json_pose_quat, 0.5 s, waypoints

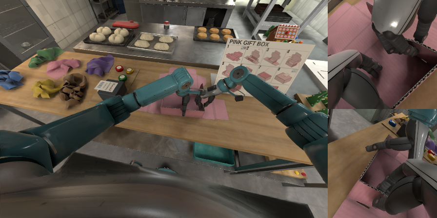R 503 -123 48, -13 1 -99, 1 100 0, 0, tips 14 39 124, 22 51 125, 3 55 126. L 480 -33 37, -39 -10 -92, -92 6 39, 96, tips 16 12 123, 21 -106 124, 4 -97 125. Base. Camera 121 14 541, 54 11 -83, 19 -98 0
{"right": {"position": [0.503, -0.123, 0.048], "rotation": [0.067, -0.004, -0.998, -0.002], "gripper": 0.000, "thumb": [0.014, 0.039, 0.124], "index": [0.022, 0.051, 0.125], "middle": [0.003, 0.055, 0.126]}, "left": {"position": [0.480, -0.033, 0.037], "rotation": [0.180, 0.680, -0.704, -0.100], "gripper": 0.096, "thumb": [0.016, 0.012, 0.123], "index": [0.021, -0.106, 0.124], "middle": [0.004, -0.097, 0.125]}, "base": [0.000, 0.000, 0.000]}

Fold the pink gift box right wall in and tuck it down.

{"right": {"position": [0.514, -0.124, 0.093], "rotation": [0.068, -0.005, -0.998, -0.001], "gripper": 0.016, "thumb": [0.015, 0.029, 0.124], "index": [0.023, 0.063, 0.125], "middle": [0.003, 0.065, 0.126]}, "left": {"position": [0.477, -0.032, 0.026], "rotation": [0.193, 0.676, -0.702, -0.111], "thumb": [0.016, 0.010, 0.123], "middle": [0.007, -0.128, 0.120]}}
